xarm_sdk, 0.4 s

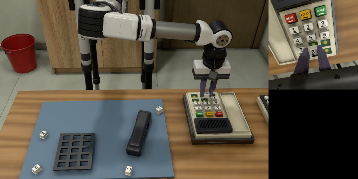R 581 322 76, 0 0 -100, -1 -100 0, 19. Base. Camera 1336 57 725, -77 2 -64, 2 100 0
arm.set_servo_cartesian([580.9, 322.3, 75.8, 180.0, 0.1, -0.6])
arm.set_gripper_position(149)
base.move(0.0, 0.0, 0.0)

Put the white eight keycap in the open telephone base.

arm.set_servo_cartesian([581.1, 321.5, 55.7, 180.0, 0.3, -0.4])
arm.set_gripper_position(118)
base.move(-0.2, 0.1, 0.0)
